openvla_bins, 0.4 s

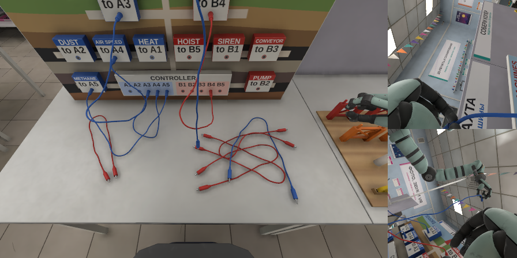R 302 -39 334, -68 -13 72, -62 -44 -66, 7, tips 15 26 90, 15 54 91, 5 36 62. L -29 -354 128, 13 -7 99, -75 65 14, 0, tips 13 -32 90, 16 -45 92, 5 -38 53. Base. Head 0 41. Camera 507, -1 -60 -80

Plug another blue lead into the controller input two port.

126 128 128 128 129 128 21 128 128 128 128 128 128 128 128 128 126 128 128 128 128 128 0 128 128 128 128 128 128 128 128 128 129 212 128 128 128
